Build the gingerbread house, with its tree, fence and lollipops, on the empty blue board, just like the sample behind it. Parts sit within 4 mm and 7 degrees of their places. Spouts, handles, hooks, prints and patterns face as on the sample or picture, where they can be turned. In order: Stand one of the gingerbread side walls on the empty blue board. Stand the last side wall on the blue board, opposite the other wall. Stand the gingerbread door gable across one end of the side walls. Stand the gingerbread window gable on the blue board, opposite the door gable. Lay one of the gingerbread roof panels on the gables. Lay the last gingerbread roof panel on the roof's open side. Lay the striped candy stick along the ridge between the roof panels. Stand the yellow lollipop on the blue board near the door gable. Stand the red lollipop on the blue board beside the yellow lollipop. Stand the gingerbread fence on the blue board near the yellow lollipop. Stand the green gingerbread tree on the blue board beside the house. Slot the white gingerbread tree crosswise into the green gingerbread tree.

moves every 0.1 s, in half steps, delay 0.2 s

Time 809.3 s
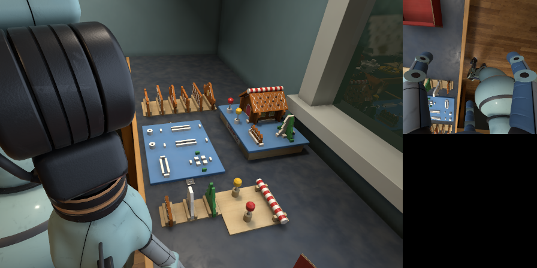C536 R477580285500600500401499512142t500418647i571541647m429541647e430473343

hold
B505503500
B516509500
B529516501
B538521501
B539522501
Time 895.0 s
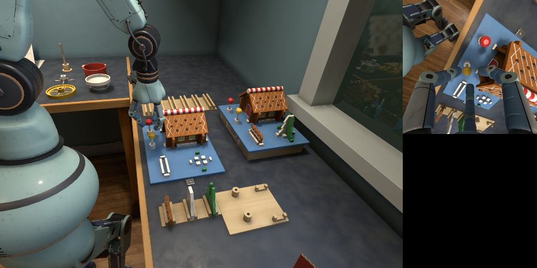C536 R467605404497600503596502527037t500473646i523513646m477514647e416472397

R542500374493500505500
R542504376493500505500
R540508377493500505500
R540516377
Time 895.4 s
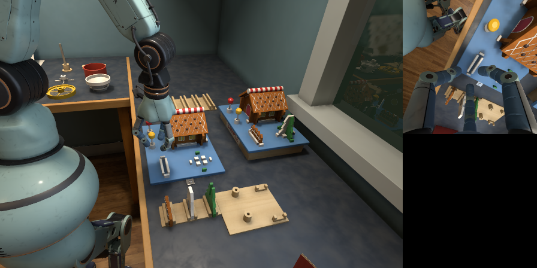C536 R475604377494600501596506526037t500473646i523513646m477514647e427474389

R541526382495500503500
R533542400
R525554423
R515548456
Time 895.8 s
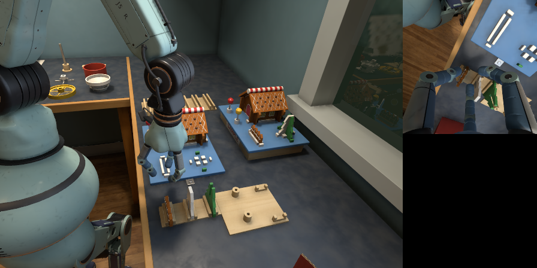C536 R484608352491600499596509526037t500473646i523513646m477514647e440480377

R507532485
R502514498
hold
hold
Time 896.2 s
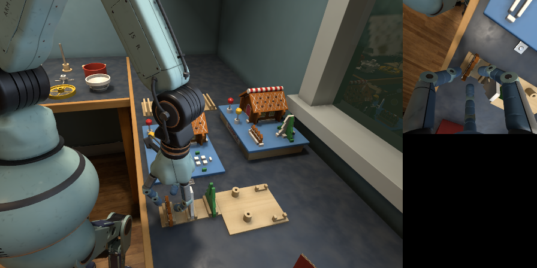C536 R486617344491600498596510526037t500473646i523513646m477514647e447484372

R500506500t500505500i496498500m504497500
R500514500
R500526500t500505500i496498500m504497500
R500532500t500505500i496498500m505497500
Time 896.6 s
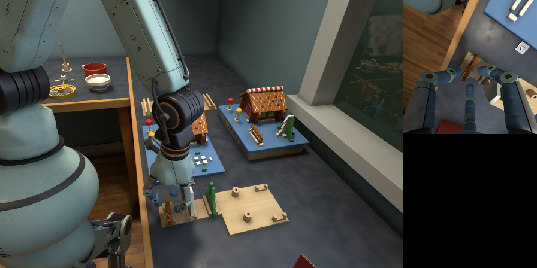C536 R486618344491600498596509526033t500476646i522512646m479513647e448485372

R500528500t500505500i496498500m505497500
R500516500t500505500i496498500m505497500
R500508500t500505500i496498500m505497500
Rt500505500i496498500m505497500
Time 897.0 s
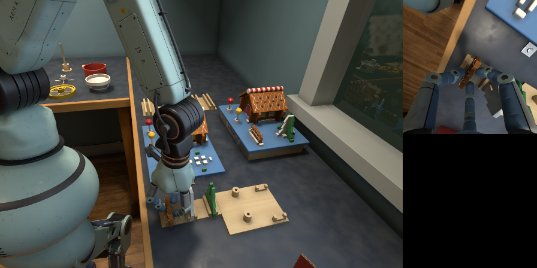C536 R486624344491600498596509526022t500482646i517510646m484509647e451488371

Rt500505500i496498500m505497500
Rt500499500i496497500m501499499
Rt500499500i496497500
Ri495497500
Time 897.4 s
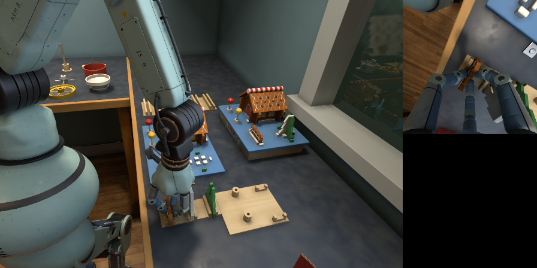C536 R486624344491600498596509526013t500486647i513508647m488507648e451488371

Ri495497500
Ri495497499
Rt500506497i495496496m505497497
Rt500512495i490493493m511494494
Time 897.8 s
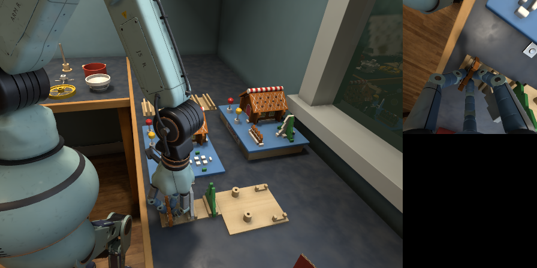C536 R486624344491600498596509526011t500484647i509506648m488507646e452488371

Rt500515493i486490490m515491491
Ri487490490m513492492
R500498500i487490490
R500488502m510492493
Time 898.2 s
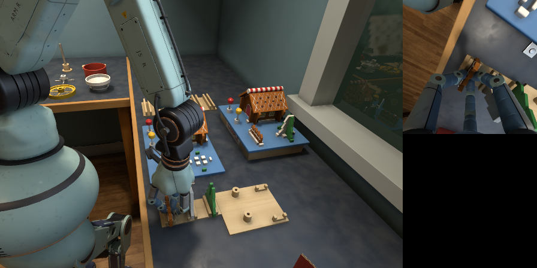C536 R486624344491600498596509526004t500487646i505506646m493506644e452488371

R499476506m511492493
R494470531500500502500
R488470561502500502500
R483478588506500501500
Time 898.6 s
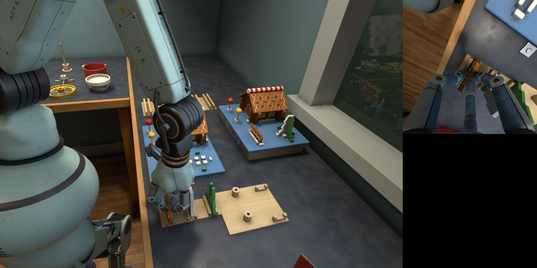C536 R486621345491600498596509526004t500487646i505506645m493506644e448485374

R483488603512500502500
R481494608516500503500
R481496608516500503500
R482502592
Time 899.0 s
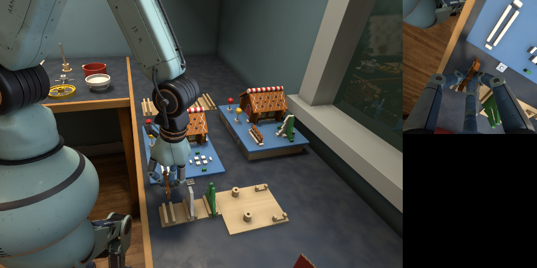C536 R483617365489599502596509527004t500487646i505506645m493505644e443482384

R486506573506500501500
R494510544
R496510520
hold
